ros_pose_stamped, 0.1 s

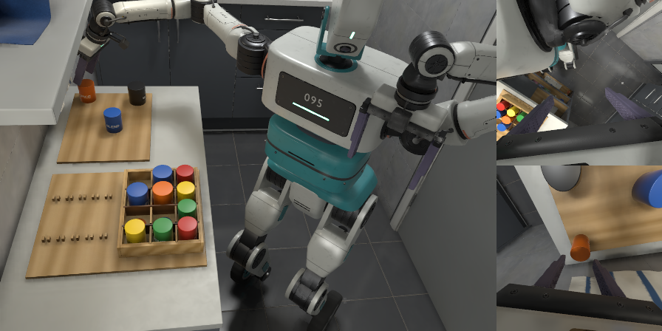R 215 -802 106, 16 -39 -91, 93 38 0, 68. L 217 214 333, 0 0 -100, 0 100 0, 128. Base. Camera 933 326 911, -62 -38 -68, -59 80 9
right_pose: {position: {x: 0.2154, y: -0.8018, z: 0.1064}, orientation: {x: 0.544, y: 0.811, z: -0.119, w: 0.178}}
right_gripper: {position: 0.0682}
left_pose: {position: {x: 0.2172, y: 0.2144, z: 0.3330}, orientation: {x: 0.000, y: 1.000, z: -0.001, w: 0.001}}
left_gripper: {position: 0.1280}
base: {forward: 0.0000, left: 0.0000, turn_left: 0.000}

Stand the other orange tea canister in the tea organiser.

right_pose: {position: {x: 0.2158, y: -0.8009, z: 0.1040}, orientation: {x: 0.545, y: 0.810, z: -0.121, w: 0.179}}
left_pose: {position: {x: 0.2173, y: 0.2145, z: 0.3331}, orientation: {x: -0.001, y: 1.000, z: -0.001, w: 0.001}}
